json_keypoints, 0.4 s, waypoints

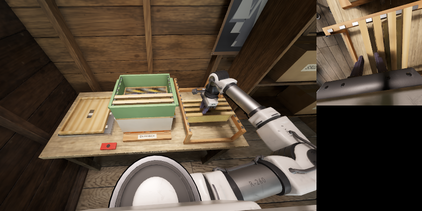R 643 -303 225, 0 0 -100, 100 0 0, 32. Base. Camera 248 -4 733, 65 -4 -76, -5 -100 0
{"arm": {"points": [643.0, -302.8, 344.9, 616.7, -303.2, 224.9, 668.9, -303.2, 224.9]}, "base": [0.0, 0.0, 0.000]}

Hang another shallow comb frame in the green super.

{"arm": {"points": [642.7, -363.8, 312.3, 616.6, -364.3, 192.3, 668.7, -364.3, 192.3]}, "base": [0.0, 0.1, 0.000]}
